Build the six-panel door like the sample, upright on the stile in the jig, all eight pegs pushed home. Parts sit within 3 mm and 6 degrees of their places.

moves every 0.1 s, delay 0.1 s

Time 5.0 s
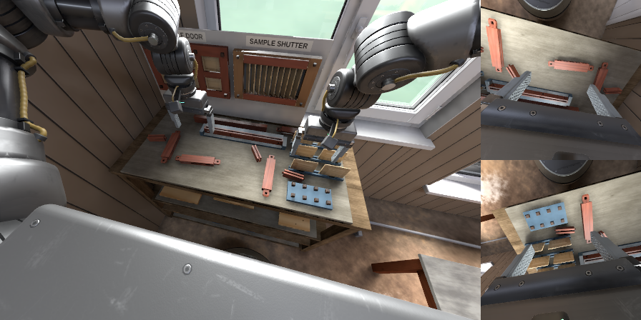C554 R555601325500600500403500524110e596498290 L462597351500600500403500524110e405515333 E513554

hold
R500497500 L500497500
R500491500e500491500 L500491500e500491500
R500482500e500482500 L500482500e500482500
R500475499e500476499 L500475499e500476500
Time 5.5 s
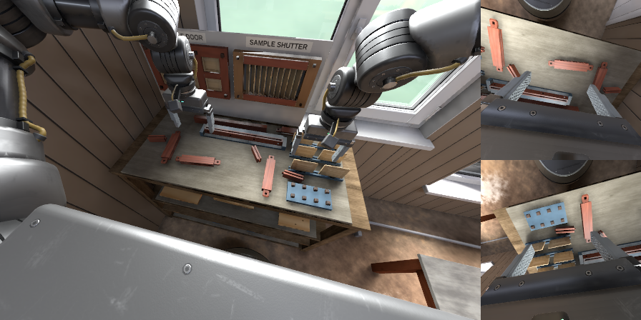C555 R555601325500600500403500524110e596498289 L462596351500600500403500524110e405516332 E513554

R500474499e500476498 L500473499e500476499
R500476500e500478499 L500476499e500478499
R500479500e500480500 L500479500e500479500
R500480500e500479500 L500480500e500479500
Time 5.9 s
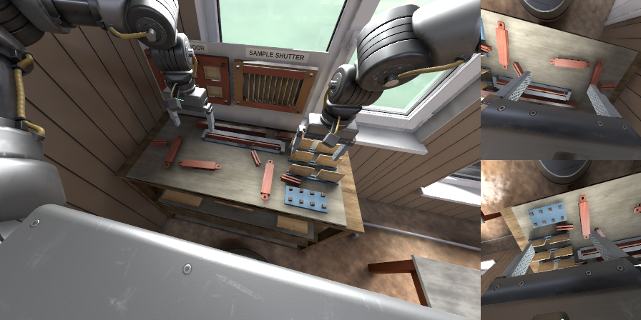C554 R556599325500600500403500524110e596496289 L462595351500600500403500524110e405514332 E513554

R500484500e500482502 L500484500e500482501
R500491500e500488503 L500491500e500488502
hold
hold
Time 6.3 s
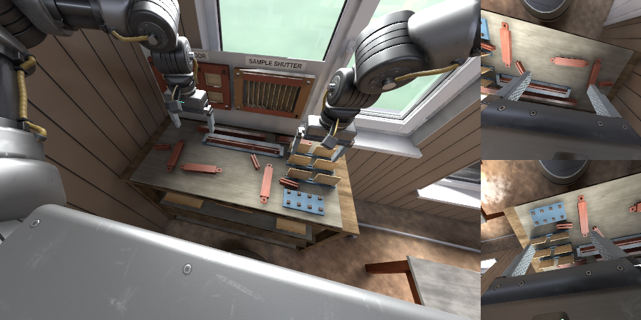C554 R555601325500600500403500524110e596498290 L462596351500600500403500524110e405515333 E513554

hold
hold
R500499499
B501500505
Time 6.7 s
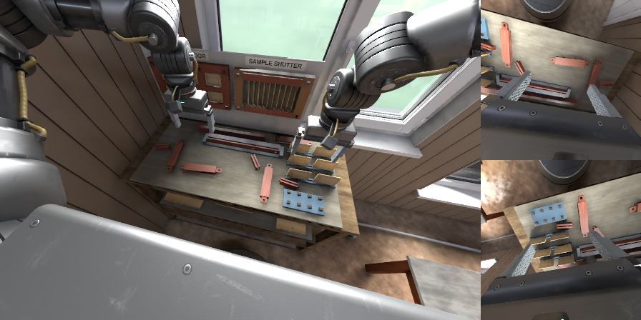C554 R555601325500600500403500524110e596498290 L462596351500600500403500524110e405515332 E513554

B503500515
B505500529
L498501501 B507500542
R497500501 L497501500 B509500552
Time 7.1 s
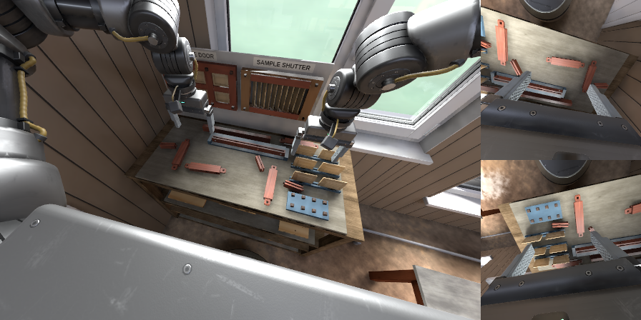C554 R555601325500600500403500524110e596497290 L461596351500600500403500524110e404515333 E513554

B511501562
B512501569
B513501573
L499499500 B513501575
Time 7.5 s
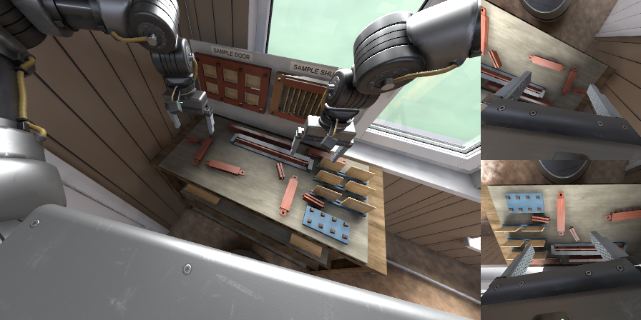C554 R555601325500600500403500524110e598498286 L461597351500600500403500524110e408515334 E513554

R499499500 B514501577
R499499500 B513501576
B512501570
L500500499 B512501566
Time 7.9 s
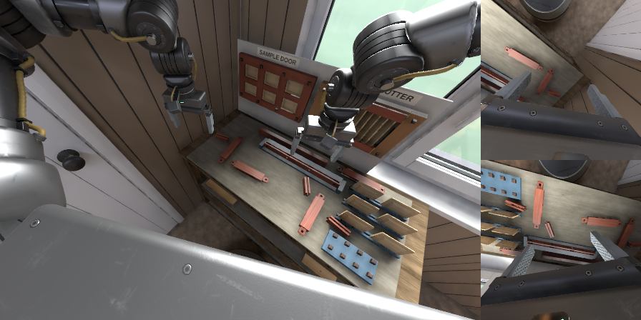C555 R555601325500600500403500524110e598497286 L461596351500600500403500524110e408515334 E513554

B511501557
B508501546
R502500499 L502499500 B506500535
L502499499 B504500523
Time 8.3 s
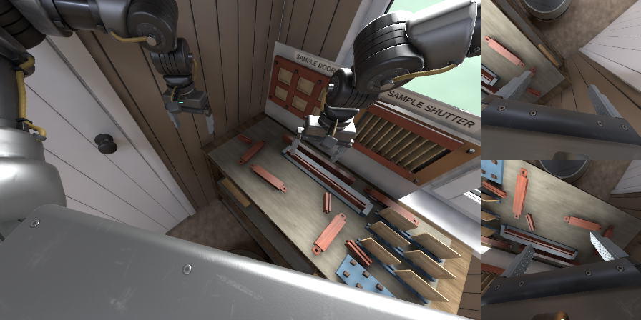C555 R555601325500600500403500524110e597497288 L461597351500600500403500524110e406515333 E513554

hold
R502500499 L502500499
hold
hold
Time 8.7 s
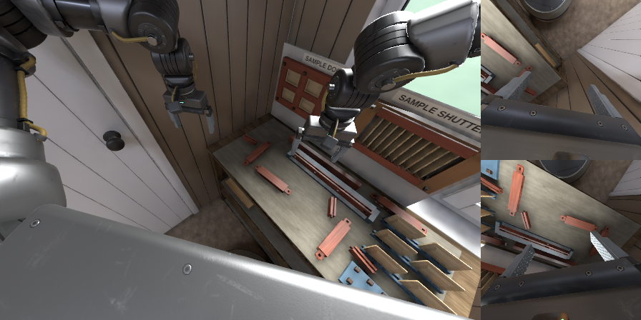C554 R555601325500600500403500524110e596497290 L462597351500600500403500524110e405515332 E513554

hold
hold
hold
hold
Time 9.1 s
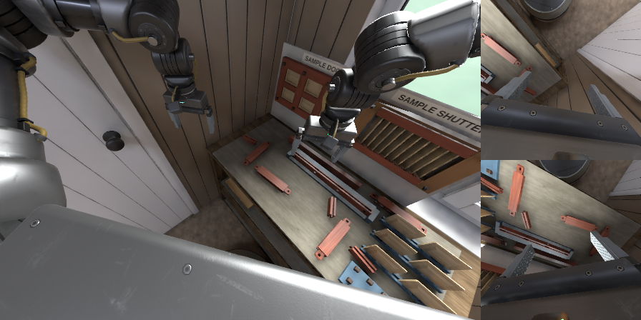C554 R556601325500600500403500524110e596497290 L462597351500600500403500524110e405515332 E513554

L501499500
hold
hold
E494500
E476501
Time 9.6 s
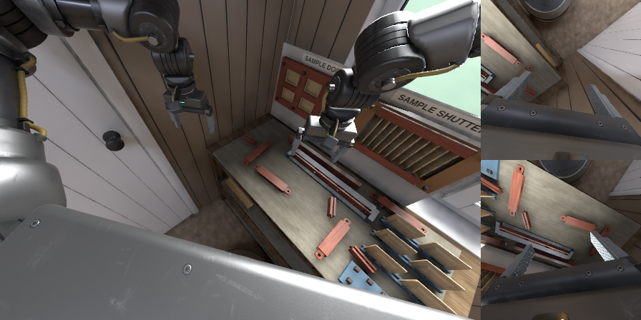C554 R555601325500600500403500524110e596497290 L462596351500600500403500524110e405515333 E513554

E454502
E445503
E456502
hold
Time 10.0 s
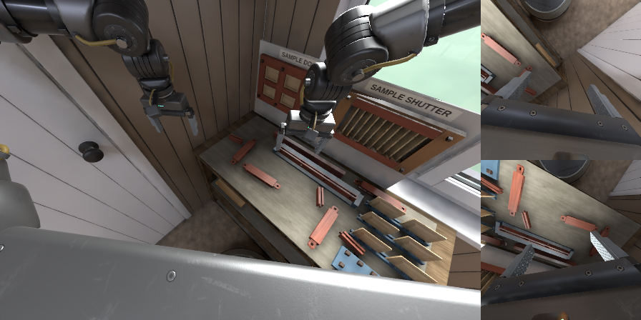C555 R541601332500600500401500510110e587497303 L445596345500600500400500510110e391515318 E505554

hold
hold
hold
hold
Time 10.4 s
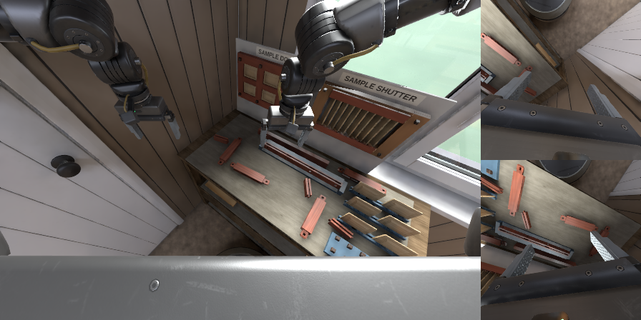C555 R532601335500600500400500501110e580497311 L435596340500600500400500501110e384515308 E500554

hold
R506490500500501500460 L500498499500505500500e501493497
R513482499501504501460 L500495498500510500500e503485494
R524484498502509503460 L501493496500515500500e505479491
R534494497502514504500 L502493495501518500500e504483492
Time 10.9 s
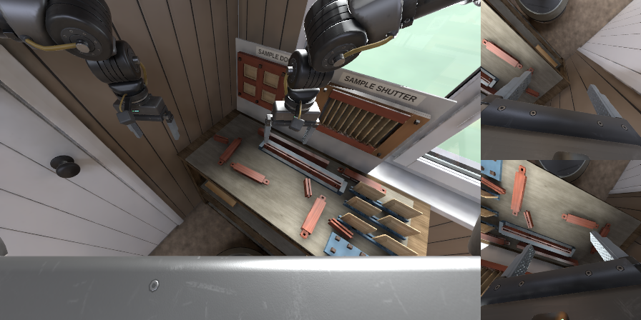C555 R536597335499600501400499505102e583495308 L435595339500600500401500511110e385512307 E500554

R537502498502517505460 L502495495501519500500e501489493
R534506499503517506500e550519491 L502496496500519500500
R531509499503518506500e551524491 L500497496500519500500
R531511499502518506500e549527489 L500496496500520500500
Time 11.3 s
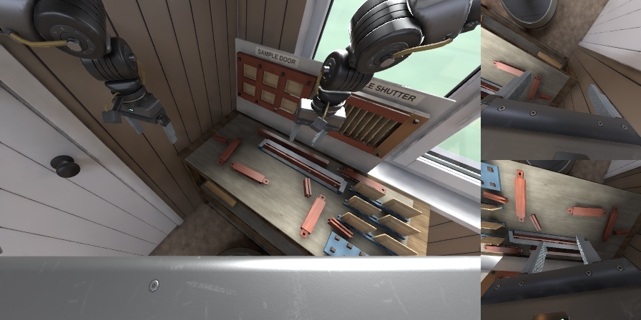C555 R552598334491599507406489532055e607501302 L435593337500600501409500541110e385506304 E500554

R530512497501518506500e545528488 L500496495500520500500
R530513497501517507500e543528484 L501497495500519500500
R530514497501517507500e542531482 L501497495501519500500
R529514498501518507500e540532480 L500497496501519500500
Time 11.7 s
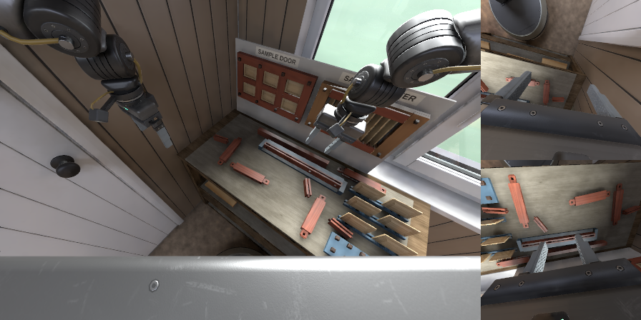C555 R563603333484598511417481552055e621509298 L436592336501600501422500562110e385505303 E500554

R529514498501518507500 L500497496500519500500
R529515498500517507500 L500498495500519501500
R528516498500517508500e532532473 L500498494500520501500
R528517498499517508500e530534472 L500497494500520500500
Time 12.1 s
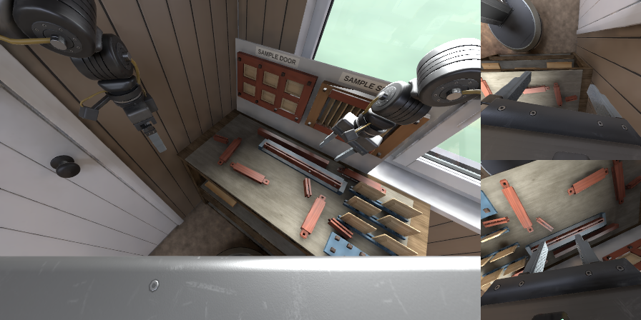C555 R575609332477596516435473571055e637522288 L436591334500600501443499582110e385504302 E500554

R529517498499517508500 L501497495500519500500
R529517499499517508500 L500497495500519500500
R529517499499517509500 L500498494500519501500
R529517500498517509500 L499498494500520501500
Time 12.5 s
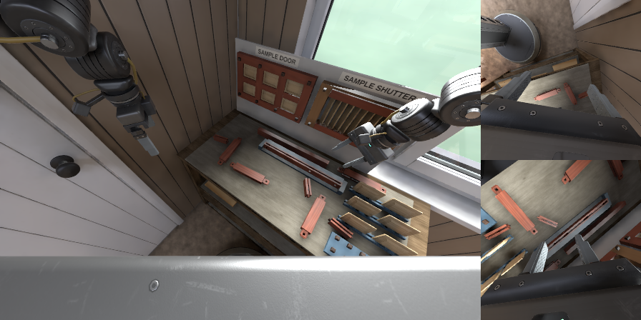C555 R587616332471593522458467585055e648535275 L436589331501600501468499595110e384503300 E500554

R529518500498516509500 L500498494500520500500
R529519501498516510500 L500498494500519500500
R529519501497516510500 L500499494500519500500e499495496
R529519501497516510500 L500498494500520500500
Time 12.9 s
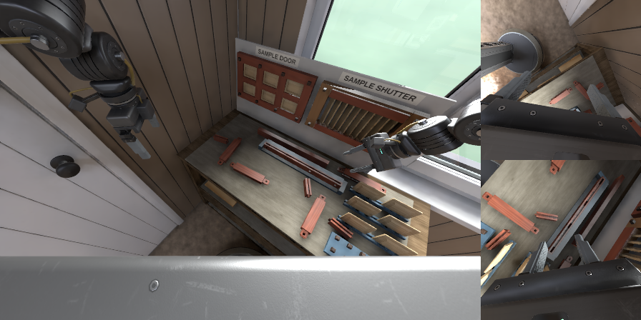C555 R600624332463589527485466593055e654545263 L436589329500600502496498600110e383502299 E500554

R529520502497516510500 L499498494500519500500
R531521503496516510500 L499498494500519500500
R532521505496515510500 L499498494500520501500
R532521506496515510500 L500498494500520501500
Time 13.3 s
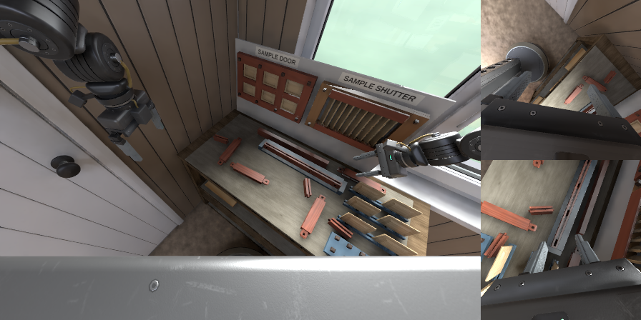C555 R612633333457585531511471595055e656551255 L435588326501600502525498597110e382501298 E500554

R532521507496515511500 L500499494500519500500
R532522508496515511500 L499499494500519500500
R532523509495514511500 L499498493500519500500
R532524510495514511500 L499498493500520501500e500495495
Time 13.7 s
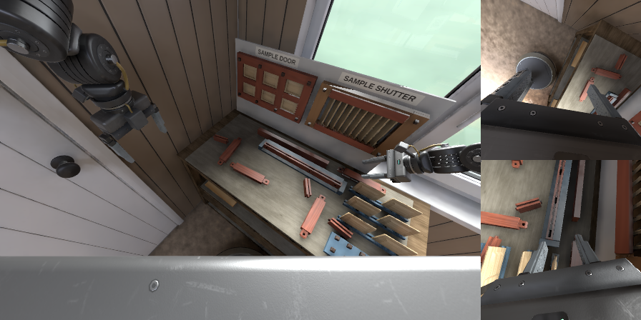C555 R626642336451579536535480591055e657554254 L435588324500600502551498586110e381501297 E500554

R532525511495514511500 L500499493499520501500e501495496
R531527510495514511500 L500498493499519500500e499497496
R527529509495511509500 L500498493499519500500
R522529507496508507500 L499499492500520500500
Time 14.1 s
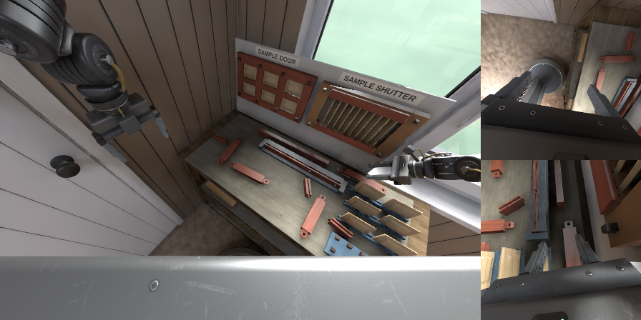C555 R639653340446574540555495584055e654559262 L435587321500600501573499568110e381499295 E500554

R514525505498504504500 L498499492500520500500
R508520503500502502500 L498498492500519500500
R503512501 L499498492499518500500
L499498491499516500500
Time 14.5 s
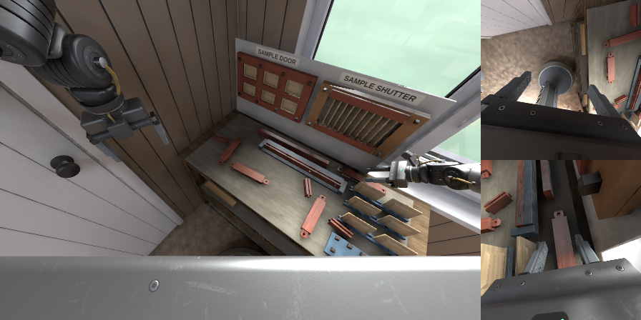C555 R645663341443572541559501581055e651568269 L435586317500600501590500544110e380499293 E500554

L499498492500513500500
R500499500 L499499493500509500500
L500499496500505500500
hold
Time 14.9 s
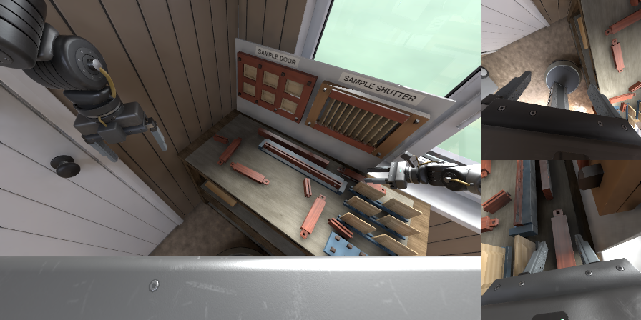C555 R645663341444572541559500581055e651569269 L434585314500600500596500528110e379499292 E500554

hold
hold
R500508500500501500500
R500516500
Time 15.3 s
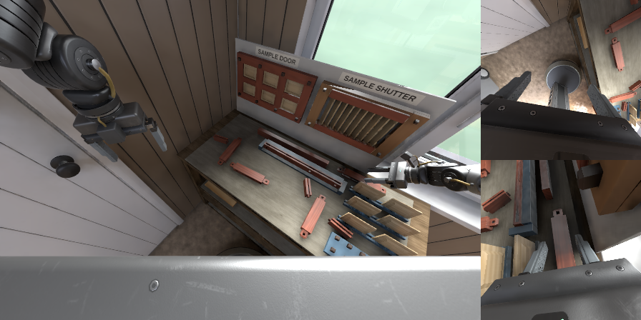C555 R645664341444572542560500580055e651570269 L434585314500600500596500528110e378499292 E500554

R499520500
R500519500
R500518500
R500514500500501499500
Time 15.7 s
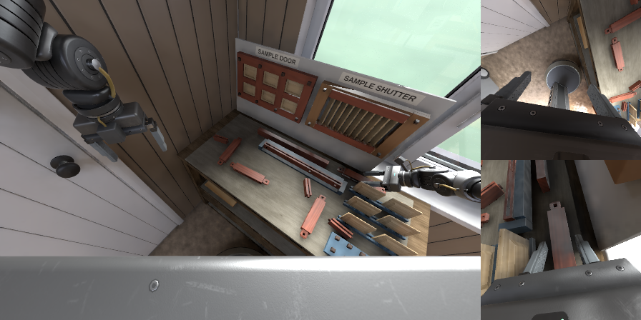C555 R645671341444572542560500580055e648576271 L434585314500600500596500528110e378499292 E500554

R500509500
hold
hold
R500499500500500500460
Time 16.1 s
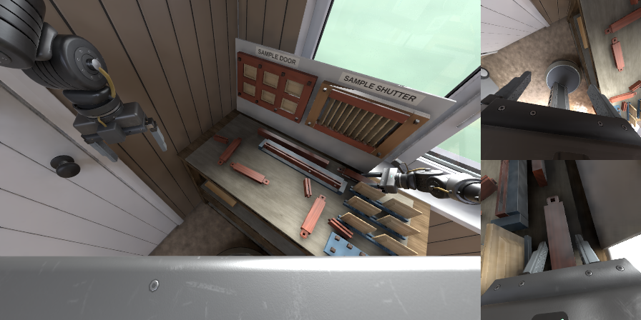C555 R645675341445572542560500580055e647579272 L434585314500600500596500528110e378499292 E500554

R500499500500500500460
R500500499500500500460
R500500499500500500460
R500500500500500500490
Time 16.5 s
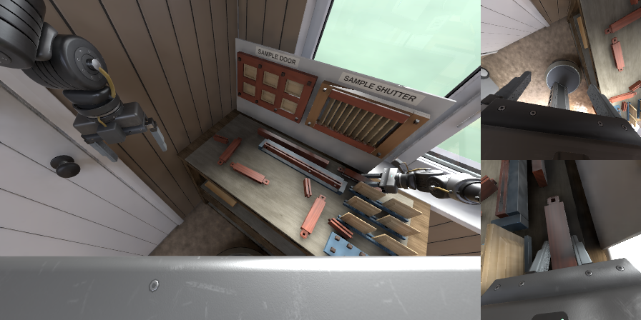C555 R645674341445572542561500580040e647579272 L434585314500600500596500528110e378499292 E500554

R500500500500500500490
R500500500500500500490
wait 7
R499488500
R498474500500499500500
R491462500502498498500
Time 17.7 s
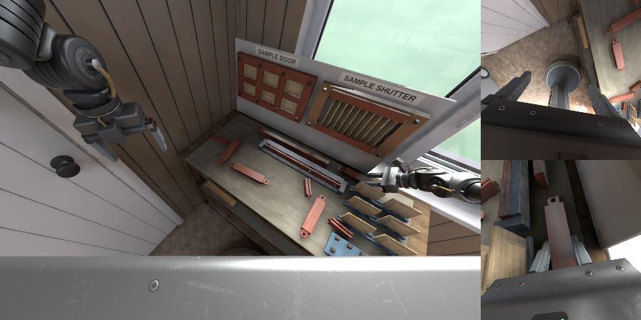C555 R645670341445572542560500580040e649574270 L434585314500600500596500528110e378499292 E500554

R479459499505496495500 L499500499
R469462498508494492500
R464468497510492490500
R461473497510490488500
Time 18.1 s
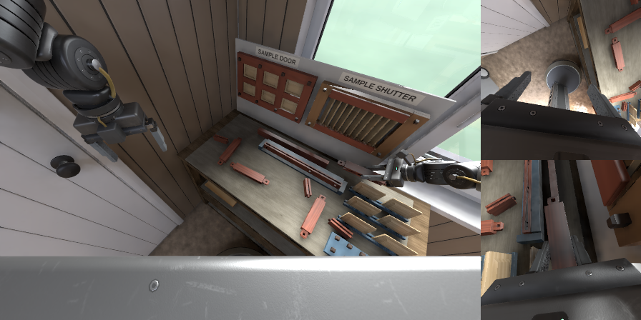C555 R636656341449573545555488583040e654563264 L434585314500600500596500528110e379499292 E500554

R460476498510490488500
R459478498510490488500
R459480497510490487500
R458480498510490487500
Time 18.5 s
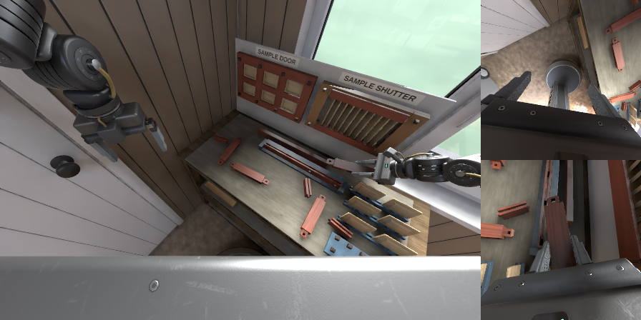C555 R619646340456575549539467586040e656557255 L434585314500600500596500528110e378499292 E500554

R458481498510490487500
R459483499509490487500
R459484500509490487500
R460485500508490486500
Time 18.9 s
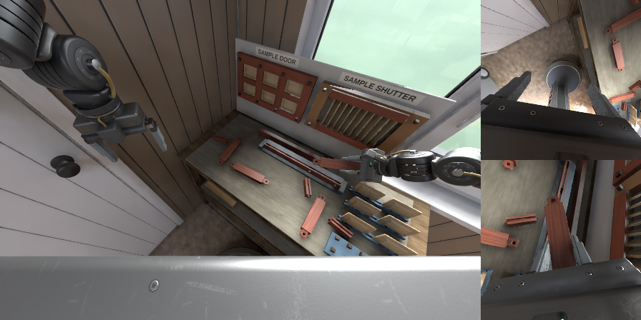C555 R602639340464576554518449584040e656556255 L434585314500600500596500528110e378499292 E500554

R460486501508490486500
R461487503508490486500
R463489505507490485500
R464489506507490485500
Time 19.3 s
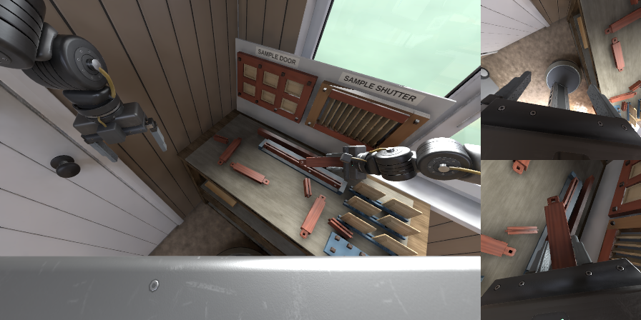C555 R585633341472577558494439579040e654555265 L434585314500600500596500528110e378499292 E500554

R465491507506490485500e477490549
R466493509506490485500e470485553
R467493511506490484500e463484556
R469494512505490484500e458484556
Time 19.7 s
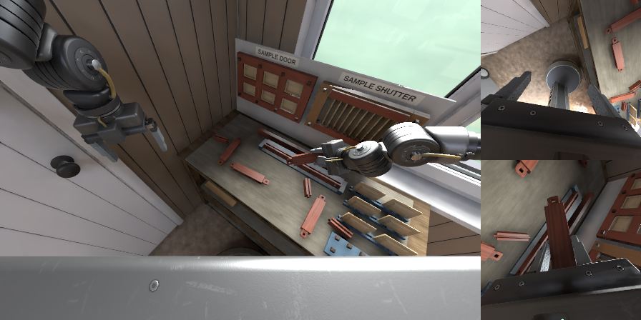C555 R571630344480577561468436570040e644551285 L434585314500600500596500528110e378499292 E500554

R470495513505491484500e450482553
R471497515505491484500e444480550
R472498516504490484500
R473498517503490484500
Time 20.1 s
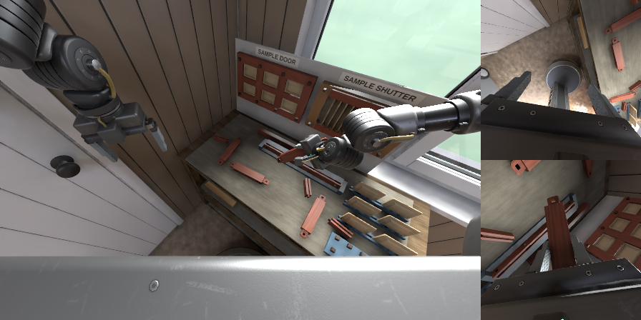C555 R557628351490576565442443558040e619542312 L434585314500600500596500528110e379498292 E500554

R474499518503491484500
R475500520503491483500
R476500520503491483500
R476500521502490483500
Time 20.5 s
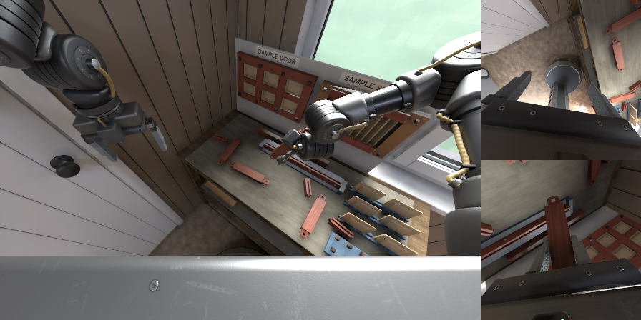C555 R548628359498575566425455548040e601538321 L434585314500600500596500528110e379498292 E500554

R476501521502490483500
R476501521502491484500
R476501520501491484500
R476501521500491483500
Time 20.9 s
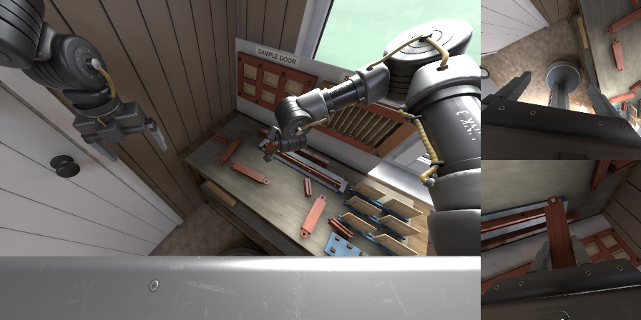C555 R538628368507573569410474536040e581537327 L434585314500600500596500528110e379498292 E500554

R475500520500492483500
R473499519501493486500
R472498518500494489500
R475498515500496493500
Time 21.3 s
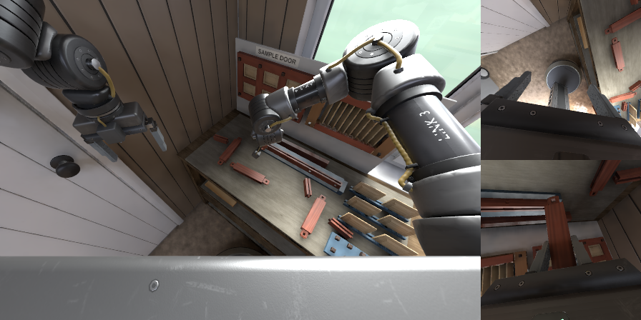C555 R526628377516570569403497525040e560538329 L434585314500600500596500528110e379498292 E500554

R480497510
R489498504
hold
hold
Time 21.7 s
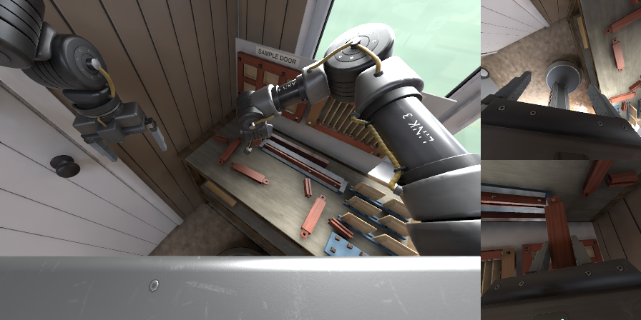C555 R520628380517570570403500523040e554539329 L434585314500600500596500528110e379498292 E500554

hold
R500499500 B500500499
B500500492
B500500478
